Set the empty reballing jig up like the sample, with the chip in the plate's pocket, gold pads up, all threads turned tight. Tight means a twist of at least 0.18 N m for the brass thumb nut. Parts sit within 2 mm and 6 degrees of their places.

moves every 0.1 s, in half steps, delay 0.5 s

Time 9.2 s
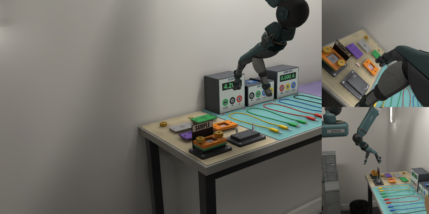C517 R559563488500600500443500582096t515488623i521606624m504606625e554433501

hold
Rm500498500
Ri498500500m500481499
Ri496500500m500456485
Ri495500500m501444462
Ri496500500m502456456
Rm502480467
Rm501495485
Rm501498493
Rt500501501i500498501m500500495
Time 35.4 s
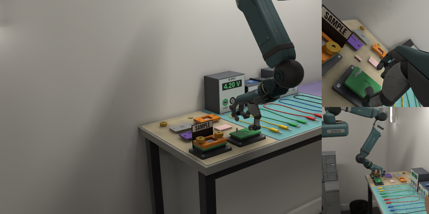C517 R555595503490598516450481584026t516518609i516575608m506543575e558471506

R445498590493500496500t500500499i500498500m500501500
R446498588493500496500t500502500
R446498588495498496500t500504499i500497499m500501500
R444498587495498496500t500500501i499502501m500500501
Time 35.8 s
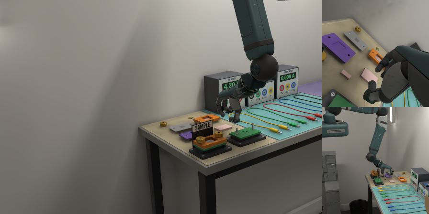C517 R544596520492599512449486585013t517528607i517567608m506543575e557462507

R446502588495500496500
R451514579495500496500
R459528567497500497500
R475538540
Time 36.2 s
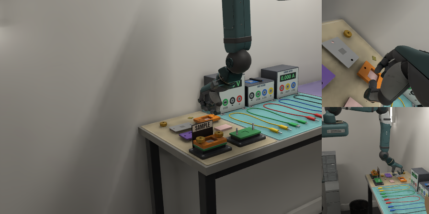C517 R533595540495600507449492585011t517528606i518564607m506544574e557458507

R491540516500500500500
R499526504
hold
hold
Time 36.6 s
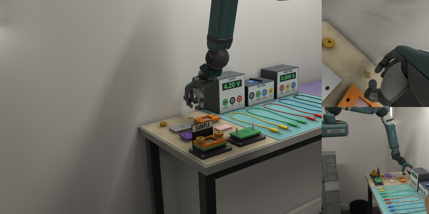C517 R521598558498600503448497585011t517529606i517565608m506544575e557462507

hold
R501512498
R502522499
R502520501
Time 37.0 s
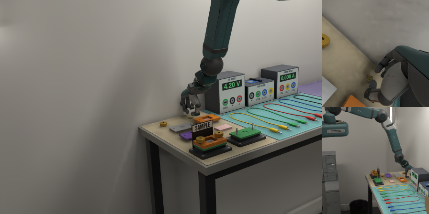C517 R519604561499600502448498585011t517529607i517565608m506544575e558472505

R499512502
R500506500
hold
hold
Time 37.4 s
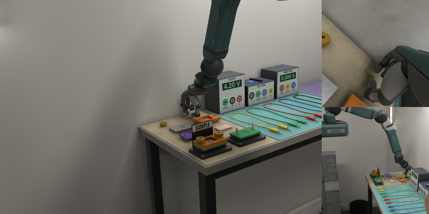C517 R519606561499600502448498585011t517529607i517565608m506544575e558474505

Rt501505500i501495500
hold
hold
Ri500495500
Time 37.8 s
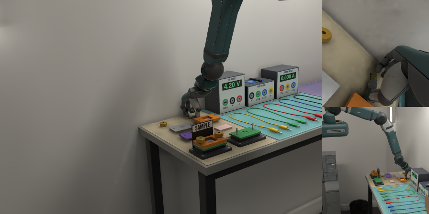C517 R519608561499600502448497585011t517529606i517565608m506544575e558477505

Rt500497500i499500500
Rt500499499i500498499m500500498
Rt500501499i501498499m500500497
Rt500502499i501496499m500500497
R501500498m500500497
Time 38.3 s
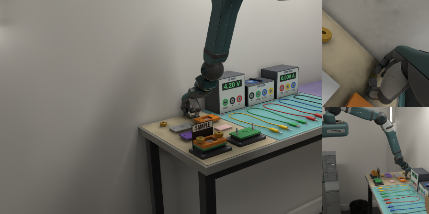C517 R519608561499600502448497585005t518533606i518561608m506544575e558477505

R501498498t500502500m500500497
R500490500t500502499m500500497
R500476500m500500497
R500474500
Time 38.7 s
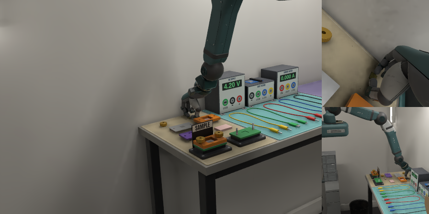C517 R519608561499600502448497585005t518532605i518560607m506544572e558477505

R500486500m500500497
hold
hold
R506480494m500501498
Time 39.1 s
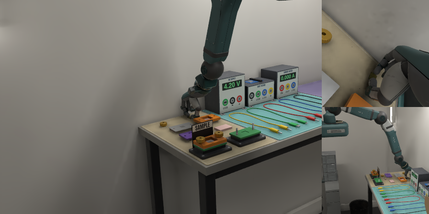C517 R519606561499600502448497585005t518532606i519560608m506544569e558476505

R513464479
R529470454
R544486430498502499500
R554496418
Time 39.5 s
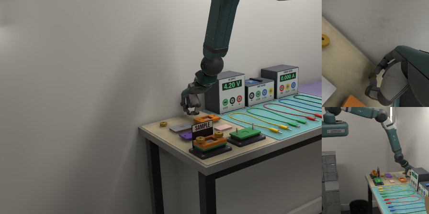C517 R519604561499600502448497585005t518532606i519560608m506544566e558472506

R555500414498502501500
R556500413498502501500
R556502413498502499500
R554502412498502499500
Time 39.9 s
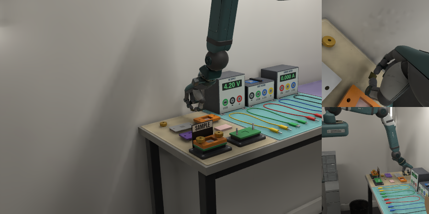C517 R524598554499600502448497585005t518532606i519560608m506545564e557464506

R554500412498502501500
R555500414498502501500
R555502414498502499500
R553502416498502499500
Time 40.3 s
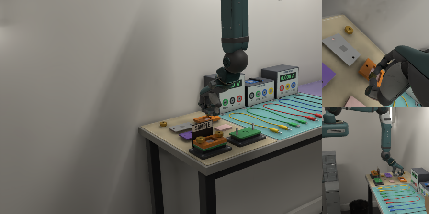C517 R536598535498600501450498586005t518532606i519560608m506545564e557458507

R549502421498502499500
R536508444
R523516467498502499500
R508512486
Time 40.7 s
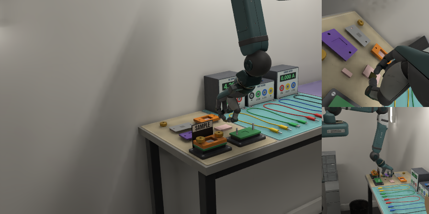C517 R548598516497600501451498587005t518532606i519560608m506545564e558458507

hold
hold
hold
hold
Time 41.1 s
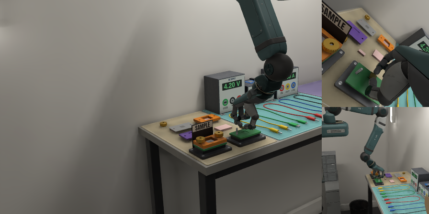C517 R557599502497600500452499588005t518532606i519560608m506545564e558464507

R501502502
R501504502
R500506500
R500506500
R500504500
R500504500
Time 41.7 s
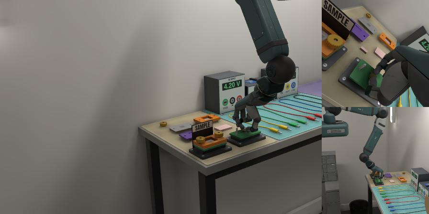C517 R557600501497600499453500588005t518532606i519560608m506545564e558466507

hold
hold
R502500499
hold
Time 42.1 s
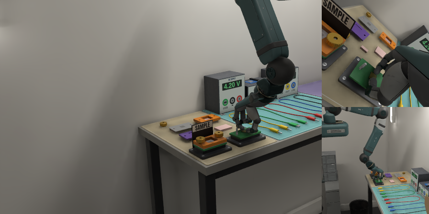C517 R557601501497600499453500588005t518532606i519560608m506545564e559467507

hold
hold
hold
hold
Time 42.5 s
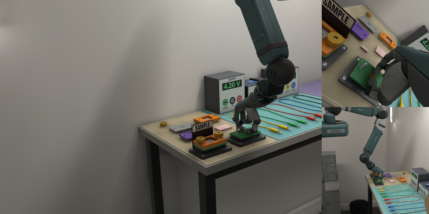C517 R557601501497600499453500588005t518532606i519560608m506545564e559467507

hold
R498500499
hold
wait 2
Rt500501499i500498499
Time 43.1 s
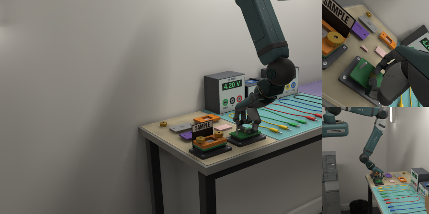C517 R558601501498600499453500588005t518532606i519560608m506545564e559467507

Rt500501500i500499500
Rt500498500i500502500
Rt500496500i500503500
hold
Rt500499500i500503500m500499504
hold
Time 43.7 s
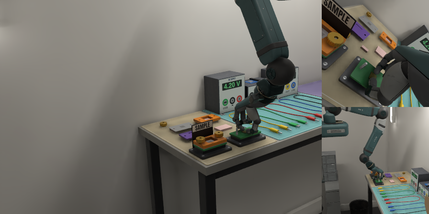C517 R557601501497600499453500588005t518532606i519560608m506545564e559467507

R500496500
R500488500m500500501
R500476500i499500500m500500502
R500470500t499500500m500500504
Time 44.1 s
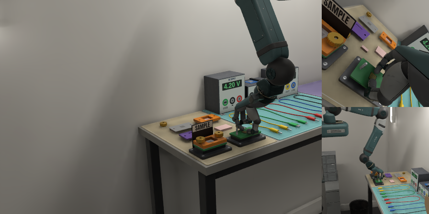C517 R557601501497600499453500588010t518529606i518562608m506545564e559467507

R500470500m500500505
R500478500m500500504
R500490500
R500496500
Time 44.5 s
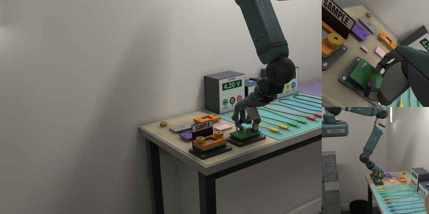C517 R557600501497600499453500588009t518530606i518564608m506544568e558466507

Rm500500501
R500500500
Rt500499501i500501502
Rt501493509i498509511
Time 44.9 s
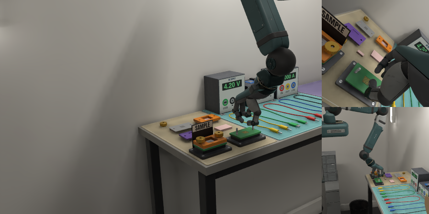C517 R557594500497600499453500588009t518530606i518564608m506544573e558461507

Rt501481517i497525517
Rt500469517i498534514
Rt498468509i500528505
Rt498475501i501516499
Rt498487498i501507498
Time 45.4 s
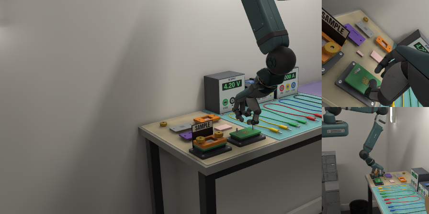C517 R557594500497600499453500588009t517530606i518564608m506543574e558460507

hold
hold
Rt499499500
R495488503t499511501i499489501
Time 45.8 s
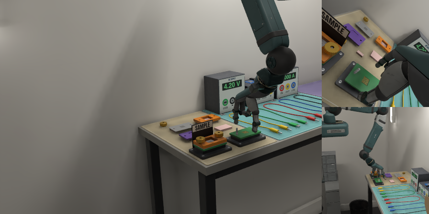C517 R557594500497600499453500588055t518501625i515599626m506544574e558460507

R487470509499500502500
R468466522499498504500t500513501i500487501
R442478541498498506500t500509500i500489500
R420490555496498505500i500494500
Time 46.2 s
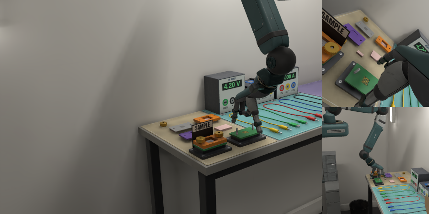C517 R557594500497600499453500588071t516488623i516605624m506544574e558460507

R410498561496498507500t500502499i500495500
R411500559496500507500t500502498i500498500
R413498559496502507500t500499500i500494500
R413498559496502507500t500514500i501481499m500500498
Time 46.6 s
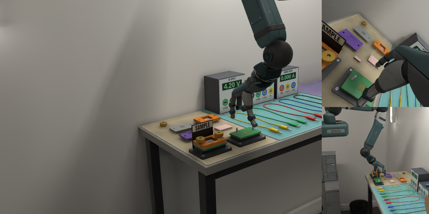C517 R554589503496600499452499588056t515498624i515594625m506544574e557454507

R413500559496504507500t500503500i500496500m499500500
R416508556496504507500t501517499i501488499m500500498
R424520550498504508500t500497499i500511500m500500501
R447532536
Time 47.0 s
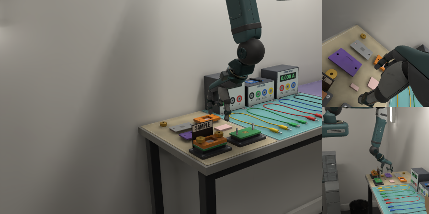C517 R536588515492600496452500587046t515504625i515586625m506544574e551449503

R476542518
R494536505t500496500
R500518500
R500504500500500500500
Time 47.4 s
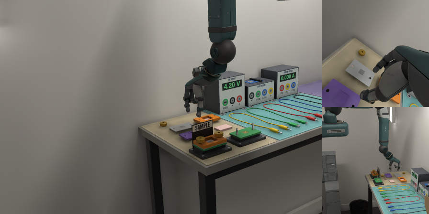C517 R517589528487599493454500589033t515512625i515576625m506543573e548450500

hold
hold
R500514500
R500530500
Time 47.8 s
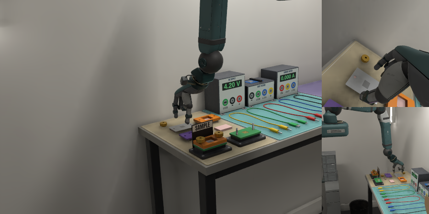C517 R509596533484598492455500589040t515509624i515585625m506544574e546459499

R500532500
R502522501
R502512499
hold
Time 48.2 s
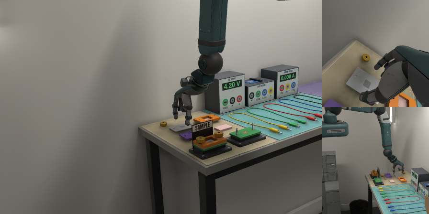C517 R509597533484598492455500589041t515508624i515585625m506544574e546460499

hold
R500502500
Rt500506500i500494500
hold
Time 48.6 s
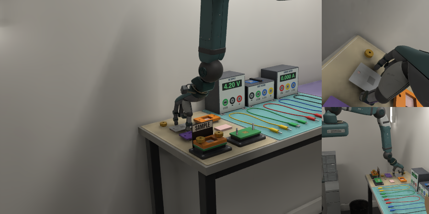C517 R509603533484598492455500589041t515508624i515585625m506544574e547466499

hold
Rt500505500i500495500
Ri500495500
hold
Rt500501500i500499500
Rm500500499
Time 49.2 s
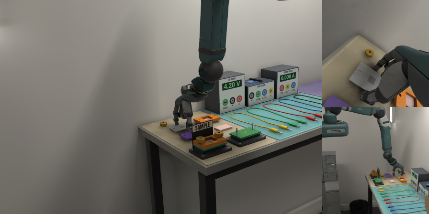C517 R509603533485598492454500589037t515510624i515581625m506544574e547466499

hold
R500502500503494497500t500502500
R498502499504488493500
R498502499507484490500i500499500m500500499
R498502499508480488500
R498502499508480488500
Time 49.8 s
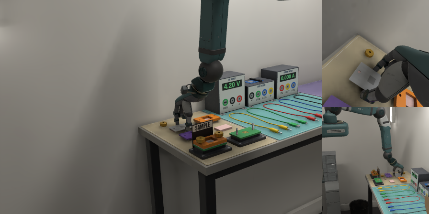C517 R509603533484598492455500589034t515512624i515577625m506544574e547466499

R498502499509480490500
R497502497507482490500
R497502497507486492500
R499502498504492495500
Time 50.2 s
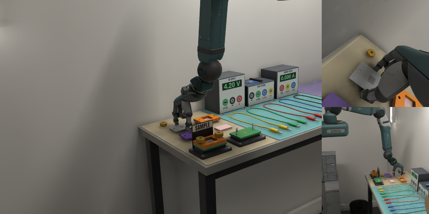C517 R509603533490599494448500585033t517512624i515577625m506544573e546466498

hold
hold
Rt500503500i500497500
Rt501505500i501495500m500500498
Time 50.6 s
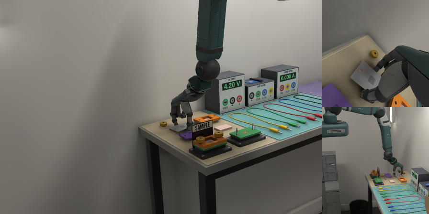C517 R509603533498600499436500577033t516512624i515577625m506544572e546465498

R500500500i501494500m500500497
R501494498t501505500m500500497
R501474498i500494499m500500497
R506452495t500506500m500500497
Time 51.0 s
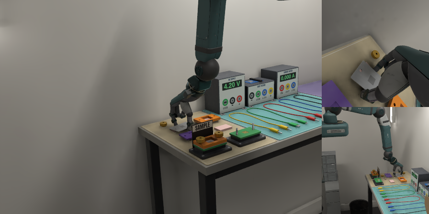C517 R509603533500600501434500575033t515513624i515577625m506544572e545465498

R524444484500502500500
R545448470500504500500
R566468455500506500500
R581488445498508499500
R589498441498510501500
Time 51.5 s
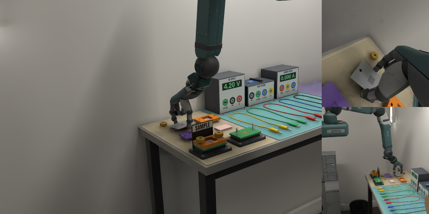C517 R509599533500600500434500575032t516513624i515576625m506544569e545463498

R589500441499510502500
R591502440500510500500
R591502440498512499500
R588500443498514499500
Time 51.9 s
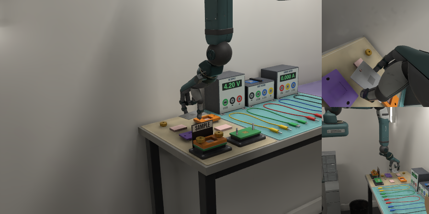C517 R521590525500600500436500577032t516513625i515576625m506544567e547450499

R581502447500514500500
R560506460500510500500
R539512474500506500500
R521508487
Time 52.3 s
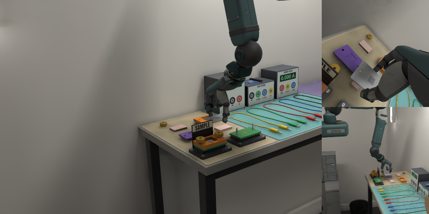C517 R540590512499600500442499582032t516513625i515576625m506544567e551450502

R507504496498502499500
hold
hold
R499500502501496496500
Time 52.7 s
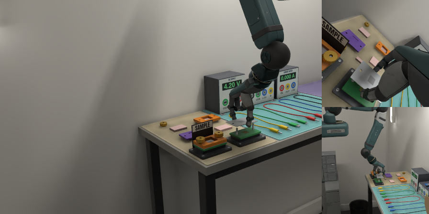C517 R555591502498600499449500586032t516513625i515576625m506544567e556456506

R498502499501494496500
R498504499501496496500
R500504500501498498500
R500504500
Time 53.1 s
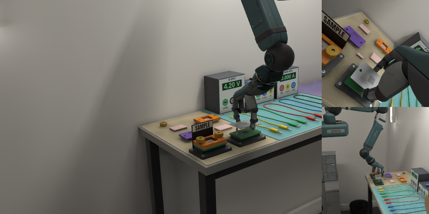C517 R556592500498600499451500587032t516513625i515576625m506544567e557458507

R500506500
R500508500
R500508500
hold
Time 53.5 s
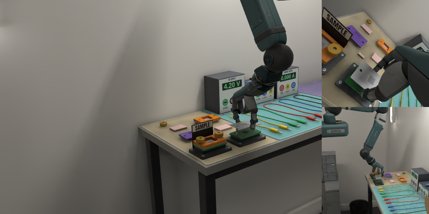C517 R556593501501600499448501585032t516513625i515576625m506544567e557458507

hold
hold
R500512500
R500522500
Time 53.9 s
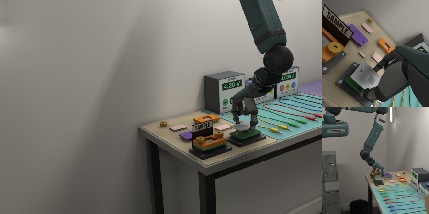C517 R556594501501600499448501585032t516513625i515576625m506544567e557459507

R500520500
R500514500
R500508500
hold
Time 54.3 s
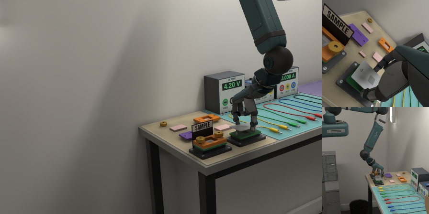C517 R556595501501600499448501585032t516513625i515576625m506544567e557460507

hold
Rt499504500i501496500
Rt500501500i500499500
Rt500499500i500501500
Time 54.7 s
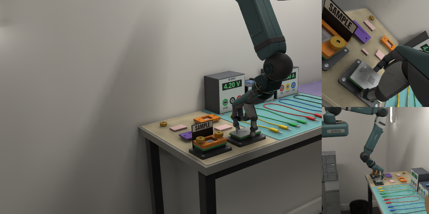C517 R556599501501600499448501585031t516513625i515576625m506544567e557464506

Rt501497500i500503500
Rt500495500i500505500
Rt500493500i500509500m500500503
Rt499497500i500507500m500500505
Ri500504500m500500506
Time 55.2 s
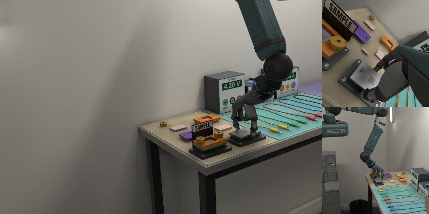C517 R556599501501600499448501585033t516513625i515577625m506544567e557464506

R500498500
R500488500t500501500m500500503
R499478502
R494476513
R485480529
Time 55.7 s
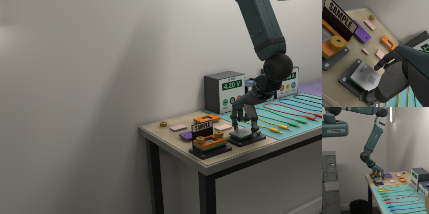C517 R556599501501600499448501585042t516507625i515585625m506543569e557464506

R470488556500502500500
R457496579
R452498590500502500500
R451498592
